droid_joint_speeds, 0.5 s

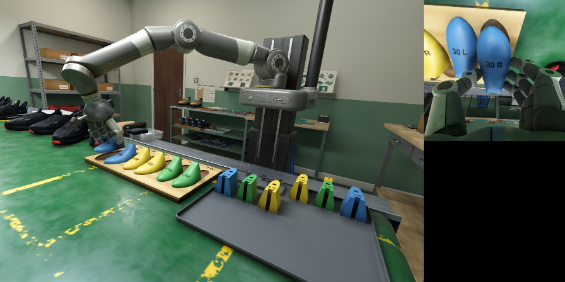R joints 36 75 3 44 -45 94 27, 564 -441 86, -38 -3 -93, 9 -100 -1, 51, tips 0 -38 175, 30 39 178, 0 37 178, -30 31 178. Torso joints 852. Base. Camera 966 358 317, -78 -57 -26, -60 80 7

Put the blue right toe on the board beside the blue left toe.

[0.00, 0.04, 0.00, -0.04, 0.01, -0.01, 0.01, 0.76, 0.000, 0.000, 0.000, 0.000, 0.000, 0.000, 0.000, 0.000, 0.000, 0.000, 0.000, 0.000, 0.000, 0.000, 0.000, 0.000]
